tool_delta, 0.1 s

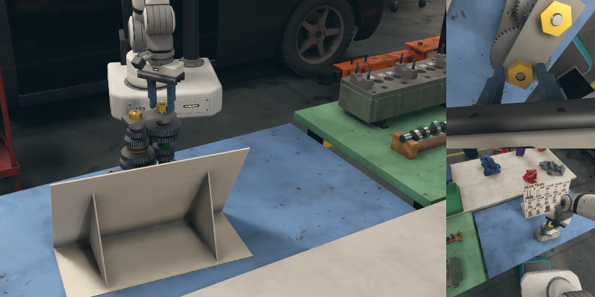R -146 670 1445, 0 100 0, -90 0 44, 42. Base. Camera 902, 1 48 88, 100 -2 0

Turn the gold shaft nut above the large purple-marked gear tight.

R500499500500500500483
